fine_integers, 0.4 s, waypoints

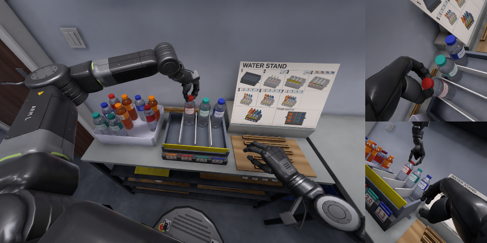R 387 -133 151, 51 48 -71, 52 48 70, 16, tips 15 31 124, 24 62 126, 6 62 126, -10 40 66, -21 39 60. L 547 148 234, 0 0 -100, -91 41 0, 22, tips 15 -28 124, 24 -64 126, 7 -65 125, -10 -42 56, -22 -42 51. Base. Head 19 45. Camera 95 26 586, 63 23 -74, 32 -95 -2
38653,-13287,15070,10658,24354,10071,1564,1500,3137,12436,2369,6191,12594,623,6211,12570,-977,4033,6623,-2090,3950,5959,54724,14785,23416,17081,-26329,-34,2180,1503,-2793,12392,2397,-6402,12552,705,-6545,12534,-1033,-4212,5582,-2190,-4182,5103,0,0,0,3261,7831

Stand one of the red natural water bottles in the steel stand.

38649,-13287,15072,10645,24345,10065,1572,1503,3095,12423,2369,6197,12593,621,6203,12584,-984,3971,6605,-2061,3951,5959,54823,14747,23319,17089,-26326,-40,686,1784,-5679,11270,2170,-4804,11939,595,-4931,11829,-1009,-4204,5583,-2151,-4178,5096,-1,-2,2,3255,7825
